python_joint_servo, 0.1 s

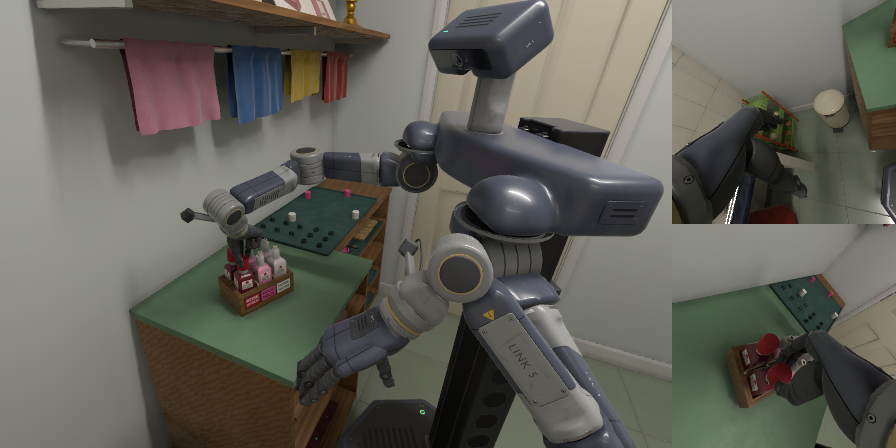R joints 15 85 -93 65 65 -115 143, 546 -178 163, 1 -1 -100, -12 -99 0, 23, tips 10 28 124, 24 65 125, 6 68 125, -10 43 56, -22 42 50. L joints 101 62 -55 144 78 -101 27, 294 294 264, 0 0 -100, -100 0 0, 96, tips 15 12 123, 21 -106 124, 4 -106 125, -13 -107 122, -28 -104 102. Torso joints 583. Base. Camera 343 619 678, -6 -89 -45, -100 5 4
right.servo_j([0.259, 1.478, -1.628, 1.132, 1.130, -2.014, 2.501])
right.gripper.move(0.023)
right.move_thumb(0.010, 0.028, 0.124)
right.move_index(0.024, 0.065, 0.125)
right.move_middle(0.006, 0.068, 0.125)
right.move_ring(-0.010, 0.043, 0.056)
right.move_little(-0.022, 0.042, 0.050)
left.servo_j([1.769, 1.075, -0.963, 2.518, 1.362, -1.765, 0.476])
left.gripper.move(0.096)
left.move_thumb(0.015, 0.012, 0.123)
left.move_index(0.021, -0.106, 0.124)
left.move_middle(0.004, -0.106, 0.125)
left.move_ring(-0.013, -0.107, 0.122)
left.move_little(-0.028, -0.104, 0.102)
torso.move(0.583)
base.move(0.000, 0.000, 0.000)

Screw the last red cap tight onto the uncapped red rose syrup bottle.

right.servo_j([0.276, 1.505, -1.669, 1.169, 1.163, -1.977, 2.477])
right.gripper.move(0.008)
right.move_thumb(0.021, 0.052, 0.116)
right.move_index(0.022, 0.055, 0.122)
right.move_middle(0.006, 0.056, 0.121)
right.move_ring(-0.010, 0.044, 0.055)
left.servo_j([1.769, 1.077, -0.959, 2.519, 1.366, -1.766, 0.478])
